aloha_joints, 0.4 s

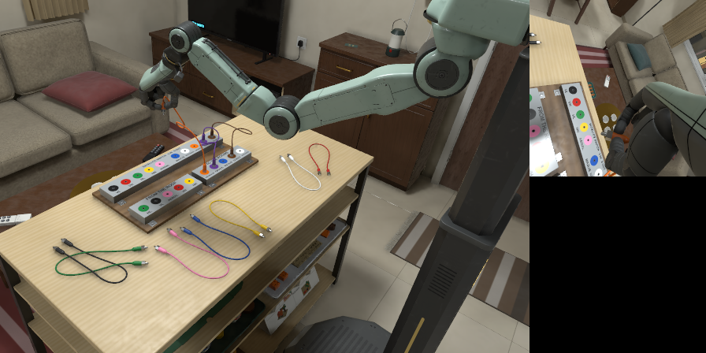R joints -19 52 72 -5 -94 -22, 784 226 317, 1 -31 -95, 82 55 -16, 0, tips 23 42 129, 26 66 131, 8 54 76, -13 52 67. Torso joints 707. Base. Camera -179 964 931, 49 -65 -58, -76 -64 9
[-0.335, 0.904, 1.263, -0.086, -1.635, -0.391, 0.00, 0.023, 0.042, 0.129, 0.026, 0.066, 0.131, 0.008, 0.054, 0.076, -0.013, 0.052, 0.067, 0.707, 0.000, 0.000, 0.000]

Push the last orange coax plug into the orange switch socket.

[-0.322, 1.012, 0.947, -0.345, -1.359, -0.317, 0.00, 0.024, 0.053, 0.123, 0.027, 0.056, 0.125, 0.008, 0.055, 0.076, -0.013, 0.052, 0.067, 0.707, 0.000, 0.000, 0.000]
